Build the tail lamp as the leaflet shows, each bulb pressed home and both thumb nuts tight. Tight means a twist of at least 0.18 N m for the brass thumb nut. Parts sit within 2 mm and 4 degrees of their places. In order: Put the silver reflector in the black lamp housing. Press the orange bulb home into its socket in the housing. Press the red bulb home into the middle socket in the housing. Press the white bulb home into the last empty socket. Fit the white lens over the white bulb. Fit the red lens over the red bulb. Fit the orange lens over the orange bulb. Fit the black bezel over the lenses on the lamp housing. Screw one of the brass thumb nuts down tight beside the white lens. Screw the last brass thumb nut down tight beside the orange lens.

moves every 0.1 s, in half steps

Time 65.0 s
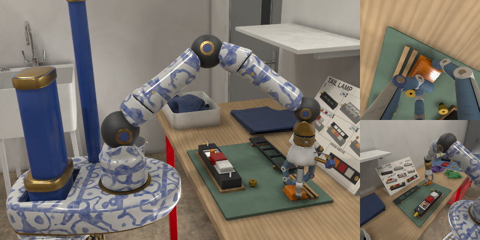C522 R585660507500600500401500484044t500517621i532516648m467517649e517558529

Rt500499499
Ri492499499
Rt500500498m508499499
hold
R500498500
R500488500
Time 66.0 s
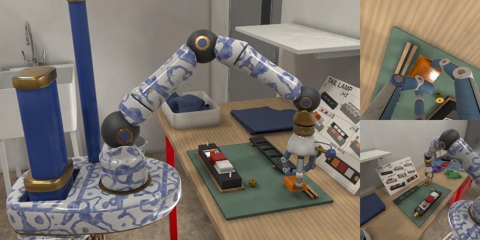C522 R584650507500600499401500483043t500517617i531516649m467517649e513553529

R462508492500498500500
R472530494
R488530498
R498522501
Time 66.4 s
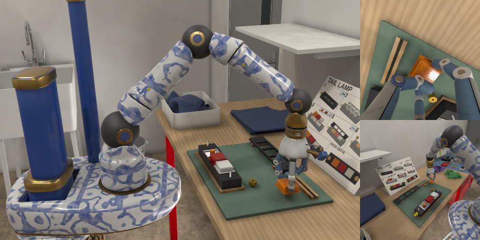C522 R578654505500600499402500482043t500517618i531516649m467517649e511551529

R500508500
hold
hold
R499506498501502502500
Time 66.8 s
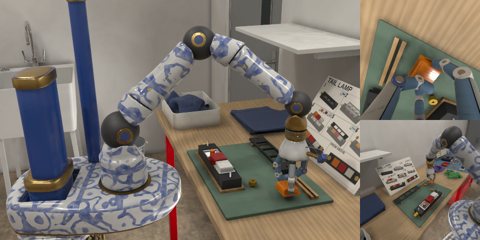C522 R578655505500600499402500482043t500517617i531516649m467517649e511551529

R496514495503504501500
R497516497
R497512499
R497512499
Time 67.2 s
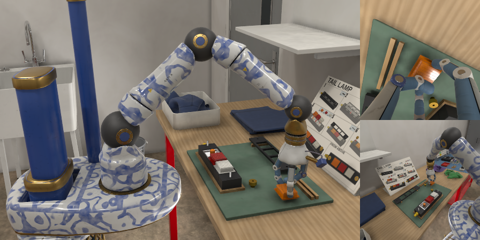C522 R578658505500600500401500484043t500517617i531516649m467517649e512552528

R499512498
hold
hold
hold
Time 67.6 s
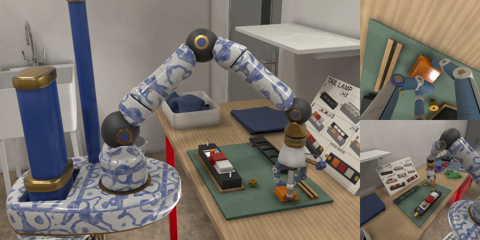C522 R578660505500600500401500484043t500517617i531516649m467517649e513553528

Rt500500502i508504500m494503500
Rt500500503i508505500m492505500
Rt500500501i509505500m492505500
Rt500500498i505504499m496503499
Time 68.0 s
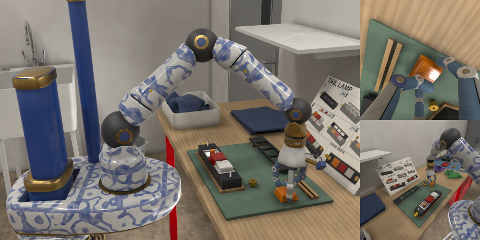C522 R578660505500600500401500484055t500517619i539520649m460521649e513553528

Rt500500498i501502498m500501498
Rt500500498m501501498
Ri499501499m501501499
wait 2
R500478500t500500505
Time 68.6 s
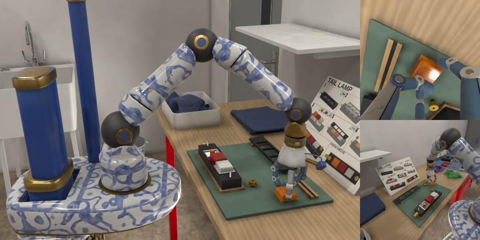C522 R578659505500600500401500484055t500517617i539522647m461522647e513553528

R500456500
R498452501t500500504
R500460500t500500503
R500478500
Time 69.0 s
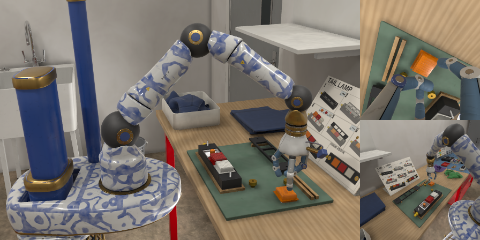C522 R578650505500600500401500484055t500517623i539522647m461522647e510549528

R500492500t500500502
Rt500499502
Rt500499502
Rt500484512i485491499m515491499
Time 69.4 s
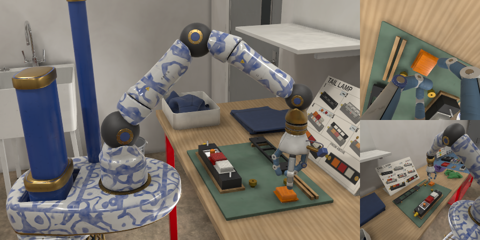C522 R578650505500600500401500484053t500515626i538522647m461522647e509549528

R498498501500490500500t500454521i490494500m511494500
R496498500500478500500t500450518i497499499m503499499
R496498500500470500500t500464509i505503500m495503500
R497498499500468500500t500482502i505503500m495503500
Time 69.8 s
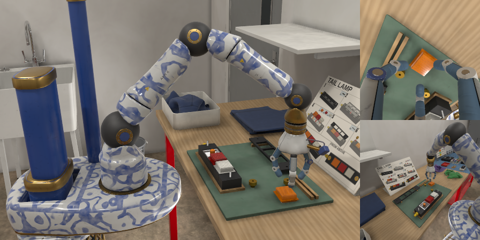C522 R577649505500600500405500468059t500464648i533519647m467519647e509548527

R498498501500468500500t500494499
R497496499499468498500t500498499
R497496499499468498500
R497498499500468500500
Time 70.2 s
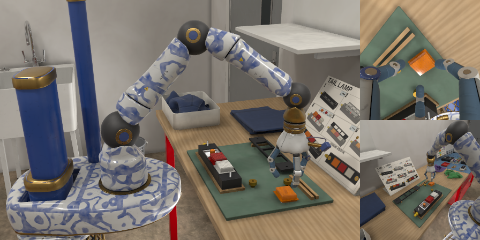C522 R577649505500600500416500446063t500460647i534520647m466520647e508547525

R497500499500468500500
R496500502500468500500
R496500502500468500500
R496500500500468500500
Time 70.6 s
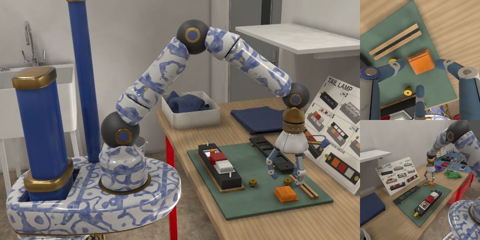C522 R576649505500600500431500427063t500460647i535520647m466520647e507546524

R497500499500468500500
R497500499500468500500
R498502501500468500500
R497502499499468498500
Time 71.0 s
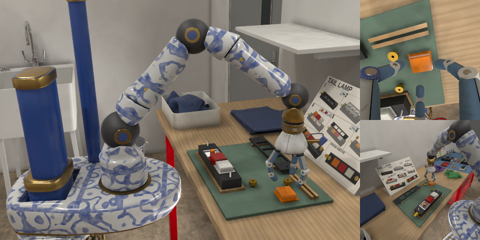C522 R575649505500600500451500413063t500460647i535520647m466520647e507546522

R497502499499468498500
R497502499500466500500
R498502501500466500500
R500502500500468500500
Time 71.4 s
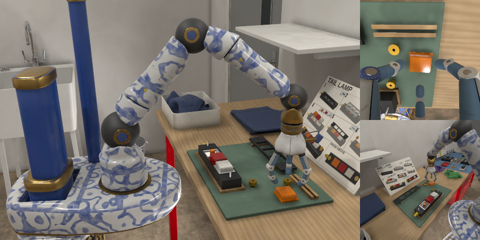C522 R575650505501600499474499403063t500460647i535520647m466520647e506545520

R500502500500468500500
R498502501500468500500
R497502499500468500500
R497502499500468500500
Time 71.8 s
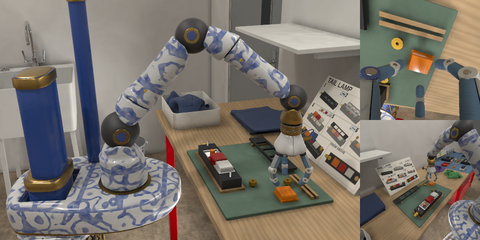C522 R575651505501600499499499400063t500460647i535520647m466520647e506545518

R500502500500468500500
R500504500500470500500
R499506498500480500500
R498510501
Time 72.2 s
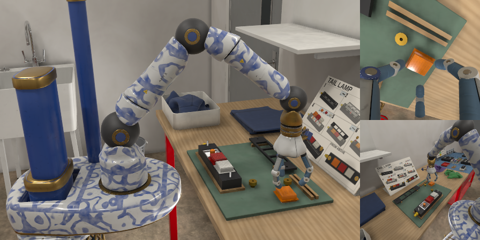C522 R575652505500600499517499401063t500460647i535520647m466520647e506545517

R498510501500498500500
R498510501
R500510500
R500508500
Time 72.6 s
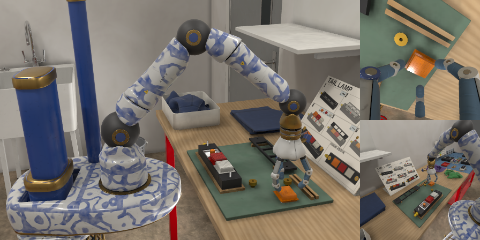C522 R575654505500600499517499402063t500460647i535520647m466520647e507545517

hold
hold
hold
R499516498
R498530496
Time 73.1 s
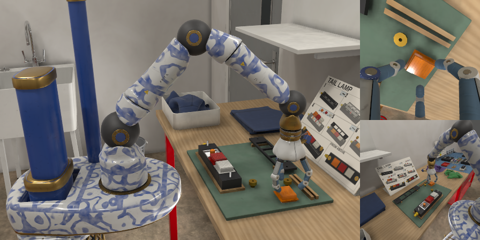C522 R574656505500600499517499402063t500460647i535520647m466520647e508546517

R499532498
R499522498
R499512498
hold
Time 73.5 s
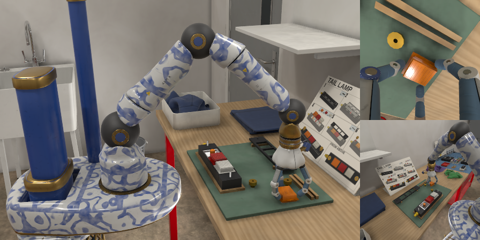C522 R574661504500600499517499402063t500460647i535520647m466520647e510548517

hold
hold
Rt500506500i495497500m505497500
Rt500512500i490494500m510494500
Rt500504499i496498499m504498499
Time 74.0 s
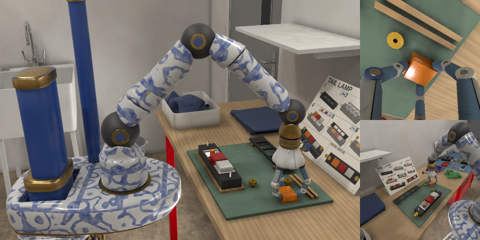C522 R574661504500600499517499402050t500468647i529517647m471517647e510548517

Rt500507498i491495497m509495497
Rt500510496i486492495m513492495
Rt500511496i486492495m514492495
R500492500t500510497
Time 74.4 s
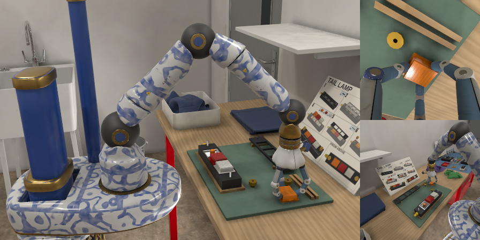C522 R574661504500600499517499402047t500470646i528516646m472516646e510548517

R500478500
R496454506501498502500
R487428516
R470422536
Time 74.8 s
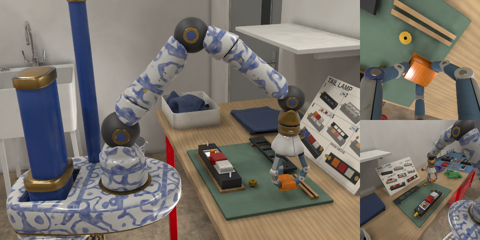C522 R572649507500600500518500402047t500470646i528516646m472516646e505544517

R448438563
R434460581500498500500
R426480589
R423494592501496502500
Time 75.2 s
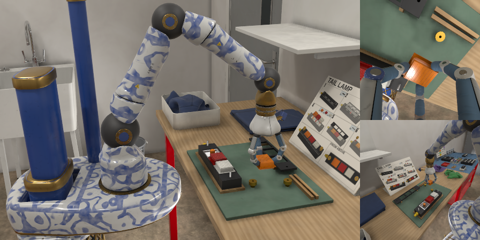C522 R558642524501600500519499402047t500470646i528516646m472515646e491535521

R423500592
R423500592501498502500
R423498592501498502500
R423500592501496502500
